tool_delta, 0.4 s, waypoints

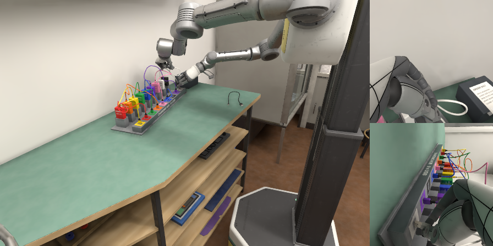R -56 489 1388, -77 58 25, -37 -9 -92, 0, tips 17 41 134, 18 58 135, 7 49 68, -11 46 60. L -102 385 1384, 39 82 42, 74 0 -67, 0, tips 19 -48 124, 19 -59 124, 7 -48 68, -11 -47 60. Base. Camera 1373, -2 48 88, 100 4 0

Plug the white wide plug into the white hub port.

R509499499496483498500t505535481i507464478m500499500r500499500 L499506506500500500501t505468478i507530477r500500500
